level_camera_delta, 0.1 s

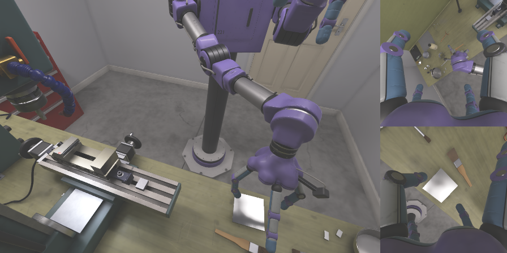R 223 517 202, -7 96 -28, -97 0 25, 113, tips 0 -66 179, 145 0 159, 0 66 179, -145 0 159. L 243 41 283, -19 79 -58, -96 -1 29, 195, tips 0 110 179, 110 0 179, 0 -110 179, -110 0 179. Camera 619, 1 71 70, 100 -2 0

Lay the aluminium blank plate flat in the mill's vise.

R502504500500502500501i502500499m500500500r498500499 L500500500500500500500
